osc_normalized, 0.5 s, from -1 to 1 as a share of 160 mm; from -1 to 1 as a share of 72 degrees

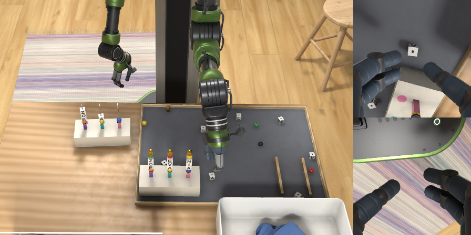R 73 -199 505, 0 -1 -100, 100 0 0, 27, tips 0 -23 145, 12 22 147, -12 22 147. L 463 560 906, -1 -1 -100, 62 78 -1, 25, tips 0 22 145, 12 -20 147, -12 -20 146. Base. Camera 1283 1043 2102, -54 -42 -73, -63 78 2

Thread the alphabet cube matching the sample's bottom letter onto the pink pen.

[0.000, 0.000, 0.000, 0.000, 0.000, 0.000, 0.57, 0.000, 0.000, 0.000, 0.000, 0.000, 0.000, 0.000, 0.000, 0.000, 0.000, 0.000, -0.054, 0.003, -0.002, 0.000, 0.61, 0.000, 0.000, 0.000, 0.000, 0.000, 0.000, 0.000, 0.000, 0.000, 0.000, 0.000, 0.000]
